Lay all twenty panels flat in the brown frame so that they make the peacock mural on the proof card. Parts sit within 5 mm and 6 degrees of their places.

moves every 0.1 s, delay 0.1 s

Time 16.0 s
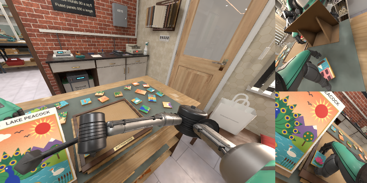C532 R463595297500600500441500581051t515513624i523579625m506580625r490542557l478541552e555567309 L383592307500600500406500535096t515511623i524396624m506395625r490460566l479461560e391548243

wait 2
Rt500504500i500498500m500498500
R499501499t501500500i500499500m500499500
R499500499499500499500t500499500i500501500m500501500
R499499500497501498500t500499500i500502500m500502500
R498497501493504495500t500498500i500503500m500503500
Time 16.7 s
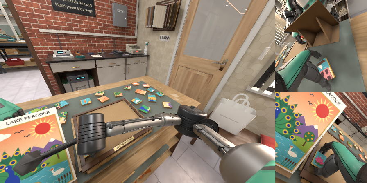C532 R463595296501600499441502581054t515511624i523580625m506580625r490542557l478541552e554567309 L383592307500600500406500535096t515511623i524396624m506395625r490460566l479461560e391548243

R498496501490507493500t500497500i500503500m500503500
R499496498491506494500t500495500i500506500m500506500r500500502l500499502e488494501
R502497494494503496500r500500504l500499504e495491503
R505498490r500499503l500499503e501488504
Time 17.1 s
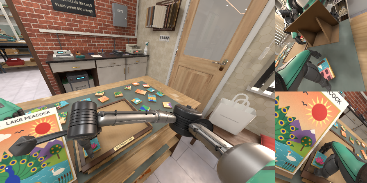C532 R463594296509599486449516584062t515508624i523585625m506585625r490542558l478540553e549565310 L383592307500600500406500535096t515511623i524396624m506395625r490460566l479461560e391548243

R507499487r501497504e503487504
R506499488r500498504l501500502e504488504
R504500492r500499503e502491503
R502500496e501495502
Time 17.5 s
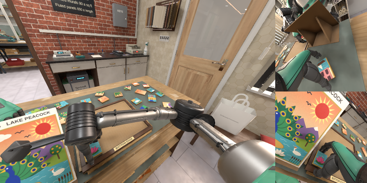C532 R465594291509598485449518584066t515506624i523587625m506588625r490539563l478540556e550560311 L383592307500600500406500535096t515511623i524396624m506395625r490460566l479461560e391548244

Rr500501501l500500502
Rm500499500r500501501
Rm500498500r500501502 L500499499
L500500499t500498501i500502501m500502500
Ri501499500l501499501 L500506500
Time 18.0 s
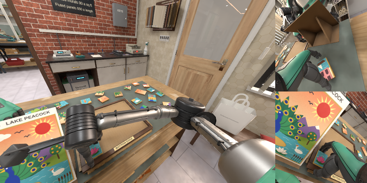C532 R466593290510598485449518584067t515506624i523588625m506589625r490540566l478540559e550560311 L383592307500600500406500535096t515511623i524396624m506395625r490460566l479461560e391548243

L501511501501500500500
Rm500497500 L501512501
L500511500
L500508500
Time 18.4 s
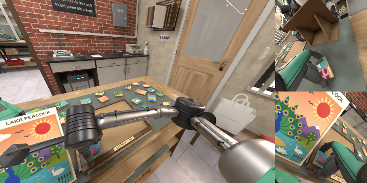C532 R466593290510598485449518584067t515506624i524587625m506588625r490540566l479539560e550560311 L383596307500600501406499535096t515509624i524397625m506396625r490460566l479461560e391550243

L500505500m500501500
Ri499499500m500497500 L500505500
R500500500 L500505500
Rm500497500 Lm500501501
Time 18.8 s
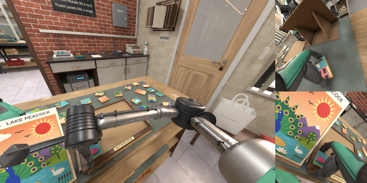C532 R465593291510598485449518584067t515506624i524587625m506588625r490540566l479539560e550560311 L383597308501600501406501535096t515509624i524398625m506397624r490460566l479461560e391550244

hold
Rt500502500i500498500m500498500 Lt500497500i500503500m500506501
R499498502t500505500i500497500m500497500r500500499l500500499 L499501501500501502500t500491500i500509500m500511501
R498496503t501509500i500496500m500496499r500500497l500500498 L499498502500501503500t500487500i500512500m500514501
R500491505i500496500l501500497 Lt500497501i499500500m500503501
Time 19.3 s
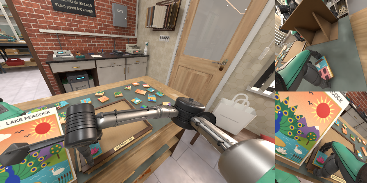C532 R465593291510598485449518584060t515510624i523585625m506586625r490540565l479539559e550559311 L383596308500600501407500536082t515502624i524406625m506404625r490460566l479461560e392550244

R504487509500502501500t500498500i500501500m500499500r500500501l500500501 L499499500t500495501i500501500m500503500r500500498l500500499
R514487524500507501500i500502500 Lt500492501i500503500r500500497l500500497
R523490540501512502500l500500502 L500498500i500504500m500503500
R531495552501516503500 L500492500i500504501m500505501r500500497l501500497
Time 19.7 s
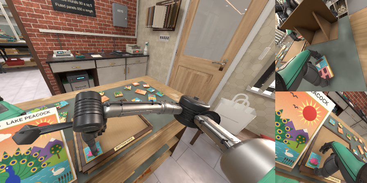C532 R470588301507599485457517589061t515509624i523585625m506585625r490540566l479539559e557558312 L383596308499600501407499536080t515500625i524405625m506405625r490460564l479461557e392550244

R534498558501518503500 L501483500t500493501i500505501m500506501r500500497
R536499560502518503500e540495494 L500467500m500506500l501499498e499477501
R535499558502518503500e535494493 L500454500r500500497l500500498e500462502
R531499551502516502500e527495494 L501449501e503456503
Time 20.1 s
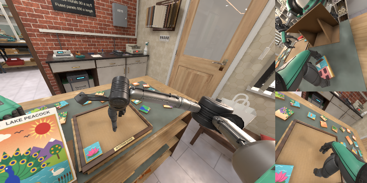C532 R483587322499599485477514596061t515509624i523585625m506585625r490540566l479539560e571557310 L383586308499600501407498536080t515501625i524406626m506406626r490460561l479460555e391546244

R526500543502514502500 L504453501t500491500i499503500m500503500r500499497l500500498e507457505
R524500541503513502500 L507455503e511459508
R528499547503514502500 L520456509e515464509
R532500554502516502500 L537460517m500504500r499499499l500499499e518473512
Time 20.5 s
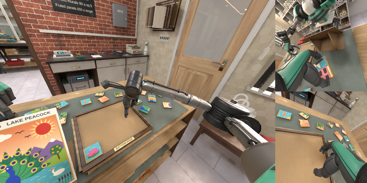C532 R496588345492599489500511599061t515509624i523585625m506585625r490540566l479539560e582555307 L387564310499600501407498536079t515500624i523406625m506406625r490459558l479460553e396524247

R535499559503518502500 L551470523e519481514
R535501559503519502500 L558483526e519489516
R535500559504518501500 L560493527r500499499l500499499e520495517
R534499559504518501500 L561497528e524498521
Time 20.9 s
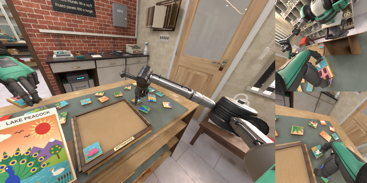C532 R509588367488599494523508597061t515509624i523585625m506585625r490540566l479539560e584554306 L407556319498600500407498537079t515500624i523406625m506406625r490458557l478459552e402519251

R534500559504518501500 L561500527e526502523
R533500558504518501500 L562502526
R533501559504519501500 L562507523500503500500
R532501558504518501500 L560513516500507499500e528517521
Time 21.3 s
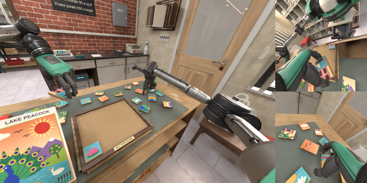C532 R524587392486599502548505588061t515509624i523585625m506585625r490540566l479539560e579553308 L434555329498600500407498537079t515500624i523406625m506406625r490458557l478458551e413518260

R529504552504516500500 L550524502500512499500e512517510
R525507545504514500500 L535533487501517499500
R515511529503510499500 L518542473500521499500
R506512514503505499500 L507546463500524499500
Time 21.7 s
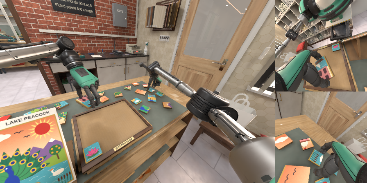C532 R536591415486599510567502574061t515509624i523585625m506585625r490540566l479539560e561549313 L453570327499600500419499558079t515500624i523406625m506406625r490458557l478458551e417527265

R501509504502502499500 L502546461500524499500e475513488
L501541465500521499500e481510490
L501531475499514499500e489508494
L500521486499508500500
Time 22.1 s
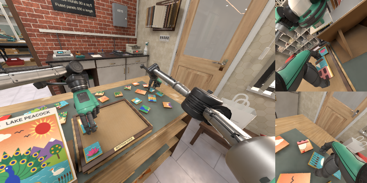C532 R537593416487599511568500573061t515509624i523585625m506585625r490540566l479539560e560550313 L454587313500600501439499579079t515500624i523406625m506406625r490458557l478458551e408531261

L500510495
hold
hold
L500499499
hold
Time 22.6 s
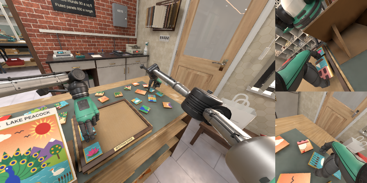C532 R537593416487599511568500573061t515509624i523585625m506585625r490540566l479539560e560550313 L454590312499600500442499581079t515500624i523406625m506406625r490458557l478458551e408533260

hold
L500501499500501499500
L501503498
L501506497
L501508498
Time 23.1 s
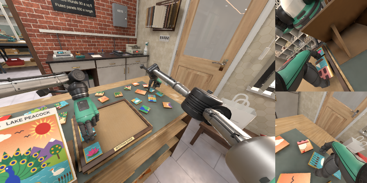C532 R537593416487599511568500573061t515509624i523585625m506585625r490540566l479539560e560550313 L454591311500600500442500582079t515500624i523406625m506406625r490458557l478458551e408533260

L500508499
L499506499
L499504499
L499502499
